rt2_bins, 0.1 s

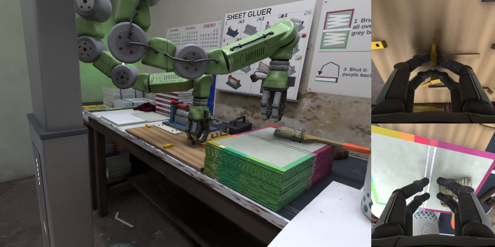R 448 -393 1037, 0 -1 -100, 98 22 0, 14, tips 18 -15 147, 18 15 147, -18 15 146, -18 -15 146. L 382 -112 886, 0 0 -100, 100 -4 0, 7, tips 18 12 146, 18 -11 146, -18 -6 144, -18 5 144. Base. Camera -251 -766 1185, 63 74 -25, 77 -64 5

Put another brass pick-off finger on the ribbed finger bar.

0 128 128 128 128 128 128 228 128 128 128 128 128 128 128 128 128 128 128 128 129 130 134 128 128 130 255 128 128 128 128 128 128 128 128 128 128 128 128 128 128 128
